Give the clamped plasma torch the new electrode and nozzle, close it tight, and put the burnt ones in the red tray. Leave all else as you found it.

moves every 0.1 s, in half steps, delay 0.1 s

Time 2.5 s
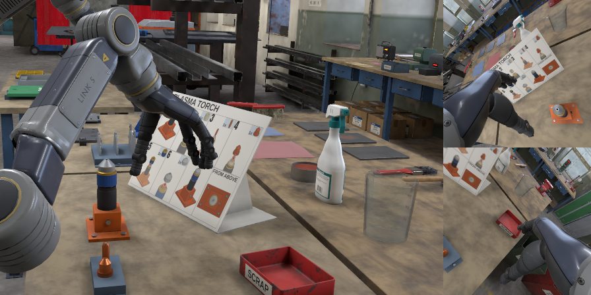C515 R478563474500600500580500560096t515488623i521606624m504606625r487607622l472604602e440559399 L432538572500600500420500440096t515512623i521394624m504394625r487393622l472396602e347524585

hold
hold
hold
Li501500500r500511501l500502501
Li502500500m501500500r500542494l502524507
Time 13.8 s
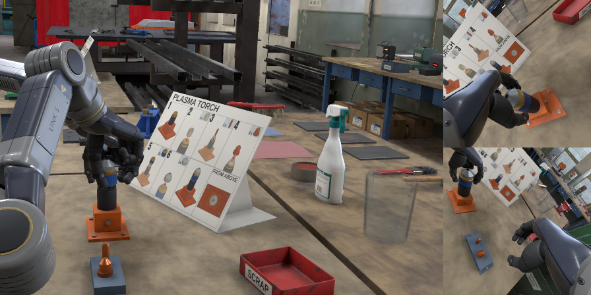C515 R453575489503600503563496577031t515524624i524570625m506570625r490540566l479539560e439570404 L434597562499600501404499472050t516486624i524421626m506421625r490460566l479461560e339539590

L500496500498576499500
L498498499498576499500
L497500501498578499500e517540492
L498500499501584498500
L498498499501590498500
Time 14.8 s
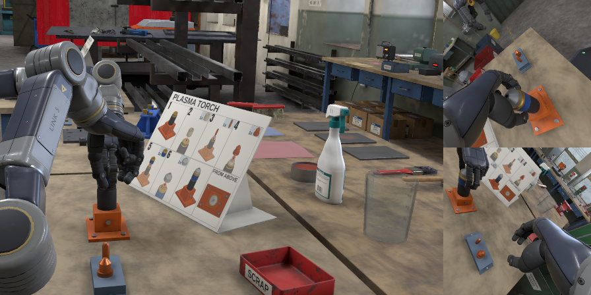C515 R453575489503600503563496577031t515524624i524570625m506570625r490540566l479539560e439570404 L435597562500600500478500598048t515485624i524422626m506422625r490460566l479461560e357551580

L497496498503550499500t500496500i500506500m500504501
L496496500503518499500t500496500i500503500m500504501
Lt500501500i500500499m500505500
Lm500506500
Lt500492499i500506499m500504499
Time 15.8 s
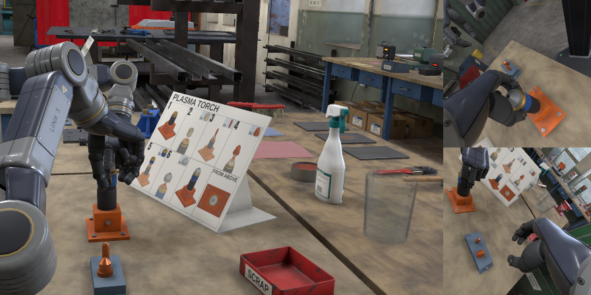C515 R453575489503600503563496577031t515524624i524570625m506570625r490540566l479539560e439570404 L435596562500600501493499600035t514479624i524428625m506430625r490460563l479461557e362549576

L494498501499396497500r500500497
L496498500498398499500i497522493r500500497l500500498e416500540
L496498500498404499500r500499497l500500498
L497498498499412497500
L497498498499420497500
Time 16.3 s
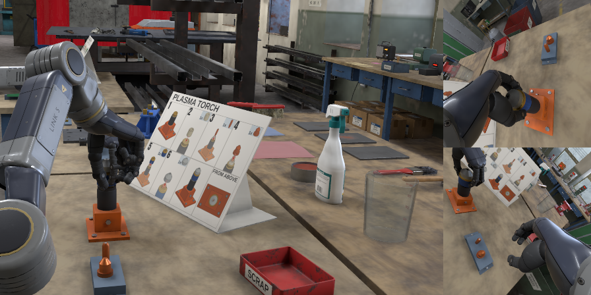C515 R453575489503600503563496577031t515524624i524570625m506570625r490540566l479539560e439570404 L435596562499600501416499555034t513478624i525429625m506430625r490460559l479460554e338551589

L497498498501422498500t507461484r500499498l500499499
L497498498501422498500
L497498498501422498500
L498500496500416500500t507461485r499499499l500499499
L499500497500408500500
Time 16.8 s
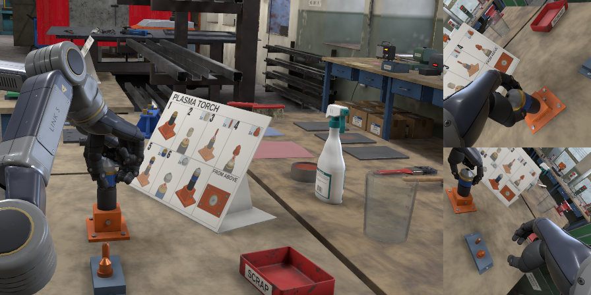C515 R453575489503600503563496577031t515524624i524570625m506570625r490540566l479539560e439570404 L435596562500600500403500476034t514478624i525428625m506430625r490458557l478459552e339541590

L499498497501402498500e574486468
L499498497501396498500
L499498497500392500500e593502445
L501498498500390500500
L501498498503404499500t505475493i498514497m500512496e579510438
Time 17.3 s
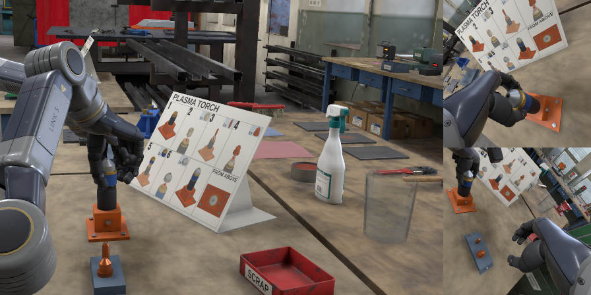C515 R453575489503600503563496577031t515524624i524570625m506570625r490540566l479539560e439570404 L434596562500600499454500411034t514479624i525429625m506430625r490458556l478458551e356540582

L499498497503438499500t501496500i500502500m500502500
L498498499502470501500t501501500i500499500m500499500
Lt501502500i500497500m500498500
L498500499500498500500t501502500i500496500m500497500
Lt501506500i500494500m500495500r500501501l500501501
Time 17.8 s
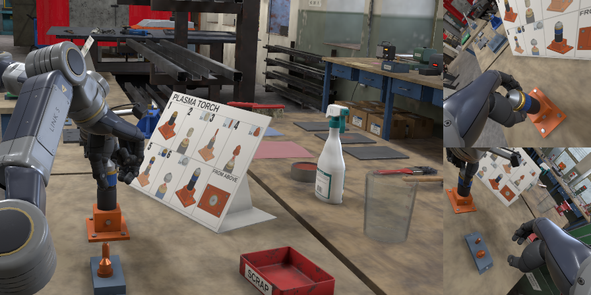C515 R453575489503600503563496577031t515524624i524570625m506570625r490540566l479539560e439570404 L435596562500600501502501400039t513481624i525427626m506427626r490458556l478458551e367541573

Lt502507500i499495500m500492500r501503503l500500503
Lt501504500m500495500r500501506l500501503
L497498501500510500500t501500500m500498499r500501505l501503504
L497498501500550500500l501502504e467492531
L497498501500590500500r500500502l501501503e436484554
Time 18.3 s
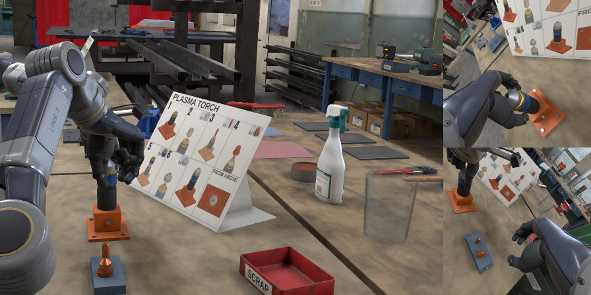C515 R453575489503600503563496577031t515524624i524570625m506570625r490540566l479539560e439570404 L435596562500600500494500400051t515487624i524421626m506420625r490460562l478461556e364541575

L494498501500608500500r500500502
L494500501500612500500r500500502l500500502e406500559
L496500500498612499500r500500502
Re501500503 L498498499498608499500r500500502e418498536
L498498499498596499500
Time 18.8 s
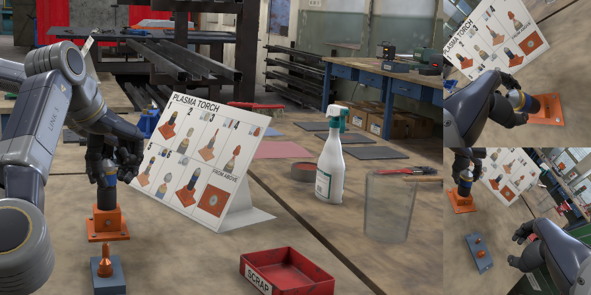C515 R453574489503600503563496577031t515524624i524570625m506570625r490540566l479539560e439570403 L435596562499600501418500443051t515486624i524421626m506420625r490460565l478461559e345540587

L498496499499584497500e460510515
L500498500499576497500
L500498500498576499500
L498498499498576499500
L497498501500578500500
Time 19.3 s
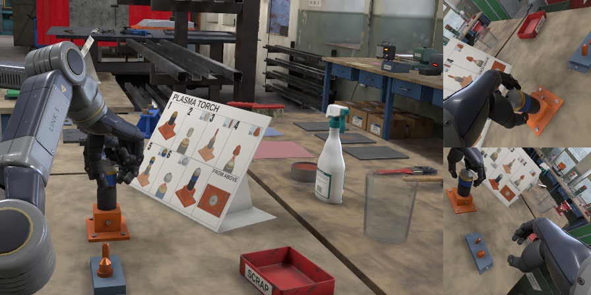C515 R453575489503600503563496577031t515524624i524570625m506570625r490540566l479539560e439570404 L435596562500600500404500526051t515486624i524421626m506420625r490460566l478461559e335547591

L498498499502586501500e544550478
L498500499500592500500
L498502499500600500500
L498500499502606501500t500497500i500504500m500503500
L499498497502602501500t500495500i500505500m501504500
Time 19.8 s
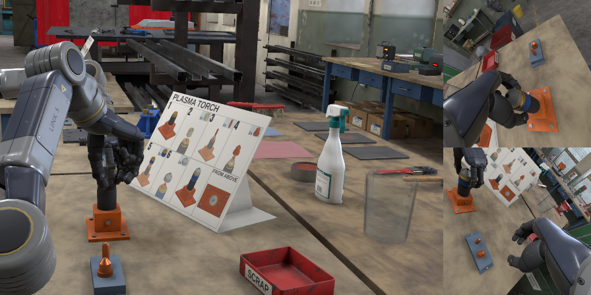C515 R453575489503600503563496577031t515524624i524570625m506570625r490540566l479539560e439570404 L435596562500600500456500590051t515486624i524421626m506420625r490460566l478461559e354553582

L498498499503592499500t500495500i500506500m501504500
L497498498501574498500t500496500i500506500m500504500
L496496500502540501500t500496500i500506500m500504500
Lt500501500i500501500m500504501
Lm500504501
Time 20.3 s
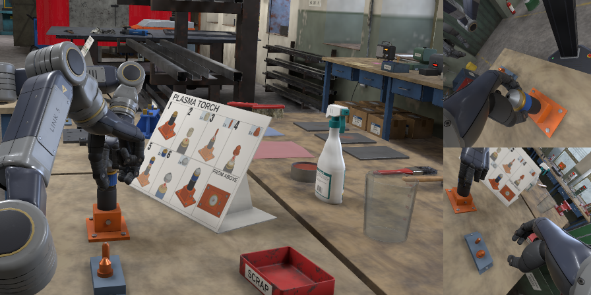C515 R453575489503600503563496577031t515524624i524570625m506570625r490540566l479539560e439570404 L435596561500600500517500599040t515482625i524427626m506426625r490460566l478461559e370547569

Lm500505500
Lt501487498i499510498m500506498r500499499
L496500502501486498500t502471493i498517496m499513495r500500497l501499498
L496502502501454498500t504459485i497523493m499519491e448520550
L496500502500428500500i497523493r500500497l501499497
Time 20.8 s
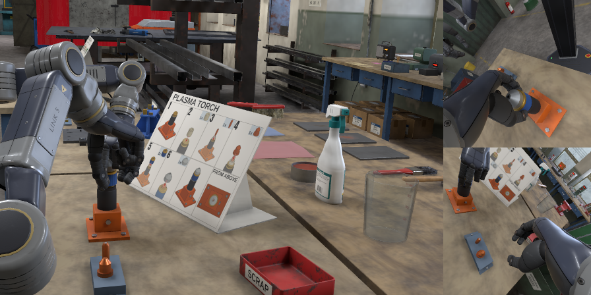C515 R453575489503600503563496577031t515524624i524570625m506570625r490540566l479539560e439570404 L435596562500600501509499600036t515479624i524428626m506430625r490460564l479461558e365549574

L496500502498410499500t504460485i497524493m500519493r500500497e405534566
L496498502499398497500r500500497l500500498
L496498500498396499500r500500497l500500498e404518548
L496500500498400499500
L496500500499406497500t507460485m498520492r500499497l500499498
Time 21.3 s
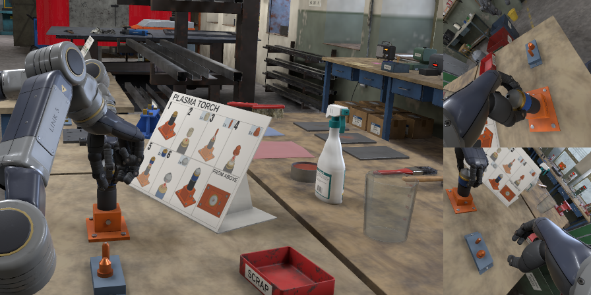C515 R453575489503600503563496577031t515524624i524570625m506570625r490540566l479539560e439570404 L435596562500600501430499571035t513479624i524429626m507429625r490460560l479460554e341555588

L496498500499412497500e457474520
L497500501498416499500e479478511
L498500499500418500500r500499498l500499498
L497500498501418498500
L497500498501418498500
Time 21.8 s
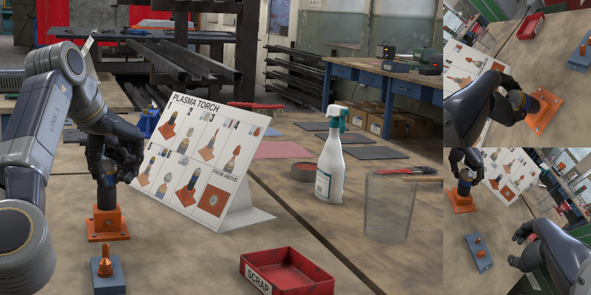C515 R453575489503600503563496577031t515524624i524570625m506570625r490540566l479539560e439570404 L435596562500600501400500499035t514479624i524428626m505430625r490459557l478458552e336549590

L498500499498412499500t507460484r499498499
L498500499500406500500e564484476
L498500499500398500500
L498500499500394500500e593496450
L498500499500392500500
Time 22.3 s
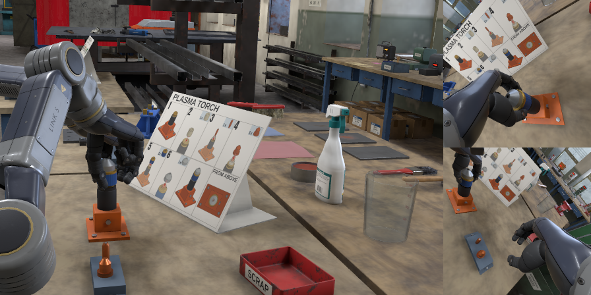C515 R453575489503600503563496577031t515524624i524570625m506570625r490540566l479539560e439570404 L435596562500600500430500429035t515479624i524428626m505430625r490457556l478458551e349546586

L498500499500392500500t504465488i498521494m501516494e589506433
L499500497502420501500t502485497i499509498m501507498
L499500497502458501500t501500500i500499500m500499500
L498500499500484500500t501502500i499498500m499499500
Lt502502500i500497500m499498500
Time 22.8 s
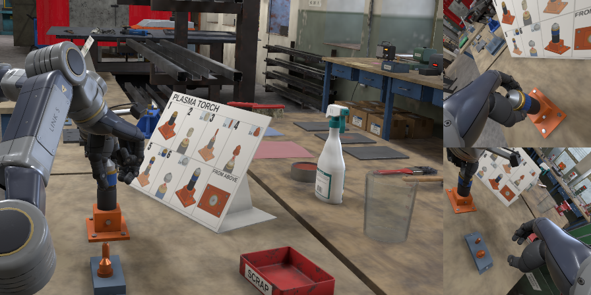C515 R453575489503600503563496577031t515524624i524570625m506570625r490540566l479539560e439570404 L435596562500600501501501400038t513481624i524427626m505428626r489457556l478458551e367548572

Lt502503500i500496500m500497500
Lt502507500i500493500m501491500r500502504l501502502
Lt500505500i500495500m501493500l500501503
Lt500502500m501496500r500502507l501502506
Lt500499500l500500504
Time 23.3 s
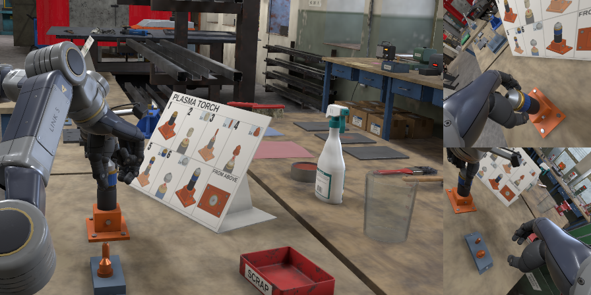C515 R453575489503600503563496577031t515524624i524570625m506570625r490540566l479539560e439570404 L435596562500600501502501400052t515487624i524420626m505420626r490459559l478460553e367548572

L496498500r500500502l500500502
Li500501500r500500502l500500502
hold
Lr500500502
Lr500500502l501500501
L497500501500516500500
L497500501500558500500e461492537
